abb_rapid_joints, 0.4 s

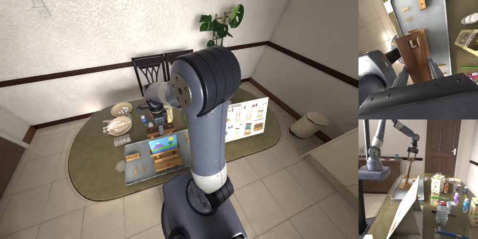R joints -17 24 96 4 69 -75, 401 119 313, -18 1 -98, 98 2 -18, 51. Torso joints 592. Base. Camera 14 132 852, 60 -19 -78, -29 -96 0
MoveAbsJ [-17.0,24.5,96.2,3.6,69.0,-75.4], vmax, fine, tool0;
g_MoveTo 51.2;
Set_torso [591.9];
Set_base [0.0,0.0,0.0];

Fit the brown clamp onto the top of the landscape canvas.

MoveAbsJ [-17.1,24.6,96.9,3.6,68.1,-75.4], vmax, fine, tool0;
g_MoveTo 41.7;
